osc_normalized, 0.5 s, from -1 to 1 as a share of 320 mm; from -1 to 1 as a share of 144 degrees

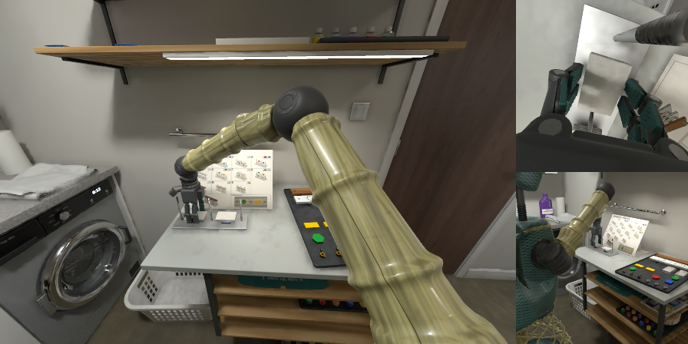R 792 144 44, 0 0 -100, 98 -21 0, 66. Base. Camera 141 -17 539, 89 -16 -43, -18 -98 0

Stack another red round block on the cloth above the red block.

[0.001, 0.000, 0.128, 0.000, 0.000, 0.000, -0.17, 0.000, 0.000, 0.000]
